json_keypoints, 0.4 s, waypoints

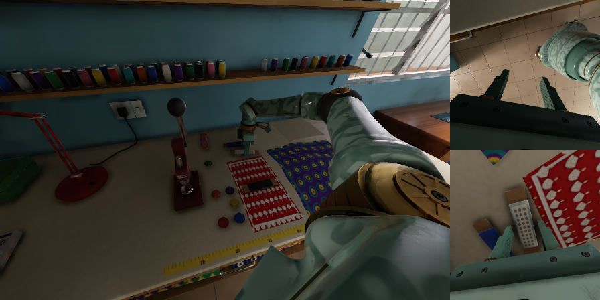R 490 -527 165, 0 0 -100, -70 72 0, 47. L 334 238 266, 0 0 -100, -82 -57 1, 59. Base. Head -45 40. Camera 165 -60 633, 54 -54 -64, -71 -71 0
{"right": {"points": [490.1, -527.5, 285.0, 513.7, -551.4, 165.1, 466.9, -503.3, 165.0]}, "left": {"points": [334.6, 238.9, 385.8, 301.7, 215.7, 266.0, 366.8, 261.1, 265.6]}, "base": [0.0, 0.0, 0.000], "head": [-0.785, 0.697]}

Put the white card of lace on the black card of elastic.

{"right": {"points": [490.3, -526.3, 275.0, 514.6, -550.6, 155.3, 467.4, -502.9, 154.8]}, "left": {"points": [334.5, 238.7, 385.8, 301.6, 215.6, 266.0, 366.7, 261.0, 265.6]}, "base": [-0.1, -0.2, 0.000]}
